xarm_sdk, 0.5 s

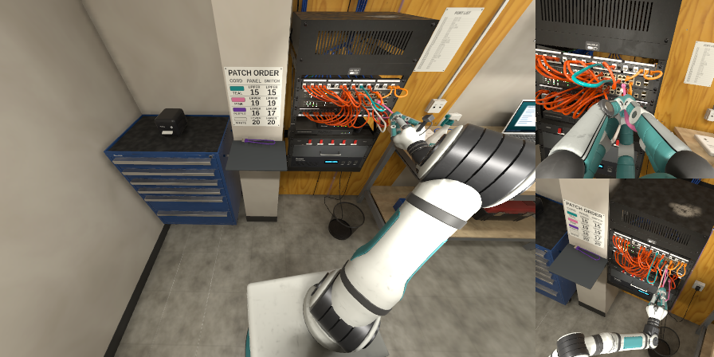R 610 -436 1267, 98 -3 21, 13 -70 -71, 2, tips 0 -9 149, 9 -5 152, 8 5 151, -1 8 150, -7 -1 150. Base. Camera 21 173 1622, 68 -10 -73, -15 -99 0
arm.set_servo_cartesian([609.8, -436.5, 1267.1, -73.7, -42.7, -102.7])
arm.set_gripper_position(9)
arm.move_thumb(0.0, -8.8, 149.2)
arm.move_index(8.9, -4.9, 151.7)
arm.move_middle(8.5, 5.2, 151.3)
arm.move_ring(-1.4, 7.7, 150.5)
arm.move_little(-6.7, -0.9, 150.4)
base.move(0.0, 0.0, 0.0)

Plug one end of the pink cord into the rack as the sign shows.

arm.set_servo_cartesian([634.7, -437.5, 1268.8, -73.8, -42.7, -103.1])
arm.set_gripper_position(139)
arm.move_thumb(0.0, 13.4, 135.2)
arm.move_index(-23.6, 7.3, 130.4)
arm.move_middle(-14.8, -20.0, 130.2)
arm.move_ring(13.8, -19.6, 131.3)
arm.move_little(23.5, 7.2, 130.3)
